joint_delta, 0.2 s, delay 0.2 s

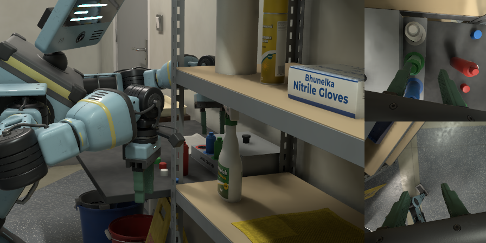R joints 123 94 -74 130 100 -102 62, 343 -428 135, 1 0 -100, -42 -91 0, 55. L joints 120 20 -70 67 -91 97 137, 632 105 138, -1 -23 -97, -100 1 1, 47. Torso joints 310. Base. Camera 197 -1641 576, 18 96 -22, 98 -19 1

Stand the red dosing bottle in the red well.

R499500499500499501500500 L473579506740525494659503 T501
